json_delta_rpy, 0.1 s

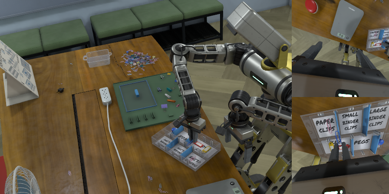R 407 -47 75, -1 0 -100, 43 -90 0, 12. L 397 282 280, 0 0 -100, 0 -100 0, 110. Base. Camera 979 1120 1238, -25 -78 -57, -92 37 -10

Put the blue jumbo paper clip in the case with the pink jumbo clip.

{"right": {"position": {"x": 4.3, "y": 12.4, "z": -2.8}, "rotation": {"roll": 0.1, "pitch": -0.1, "yaw": -1.3}, "grip": 0.00}}
